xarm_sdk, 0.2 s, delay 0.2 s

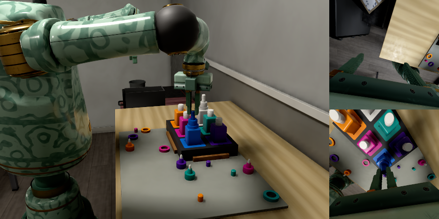R 477 -100 162, 0 0 -100, 85 -53 0, 13. L 367 458 254, 1 0 -100, 0 -100 0, 110. Base. Camera 196 -868 449, 22 92 -33, 97 -24 -2
right.set_servo_cartesian([477.4, -100.4, 161.9, 179.8, -0.1, 58.0])
right.set_gripper_position(100)
left.set_servo_cartesian([366.6, 458.1, 253.6, 179.8, -0.4, 0.0])
left.set_gripper_position(850)
base.move(0.0, 0.0, 0.0)

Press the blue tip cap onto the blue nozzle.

right.set_servo_cartesian([477.5, -100.6, 170.3, 179.8, -0.1, 58.0])
right.set_gripper_position(0)
left.set_servo_cartesian([366.5, 458.1, 253.7, 179.9, -0.4, 0.0])
